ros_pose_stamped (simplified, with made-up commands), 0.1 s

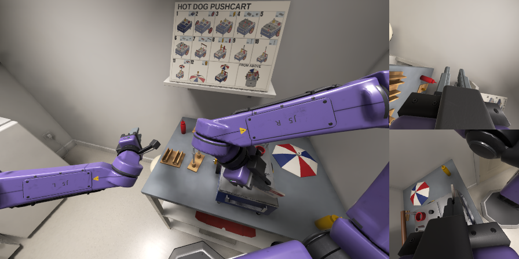R 243 -227 255, -31 -64 -70, -74 63 -25, 5. L 557 141 215, 98 3 -22, 22 5 97, 22. Base. Head -12 43. Camera 130 -17 596, 72 -15 -68, -21 -98 0
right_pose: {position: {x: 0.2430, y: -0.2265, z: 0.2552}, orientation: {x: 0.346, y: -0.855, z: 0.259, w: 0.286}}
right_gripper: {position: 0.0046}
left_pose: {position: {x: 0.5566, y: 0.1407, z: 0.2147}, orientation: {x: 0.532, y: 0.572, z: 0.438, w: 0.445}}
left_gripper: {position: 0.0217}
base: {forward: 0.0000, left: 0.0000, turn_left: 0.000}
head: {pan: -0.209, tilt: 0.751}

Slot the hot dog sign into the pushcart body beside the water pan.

right_pose: {position: {x: 0.2389, y: -0.2141, z: 0.2087}, orientation: {x: 0.462, y: -0.789, z: 0.216, w: 0.343}}
right_gripper: {position: 0.0000}
left_pose: {position: {x: 0.5574, y: 0.1408, z: 0.2143}, orientation: {x: 0.532, y: 0.572, z: 0.438, w: 0.445}}
base: {forward: 0.0000, left: 0.0000, turn_left: 0.001}
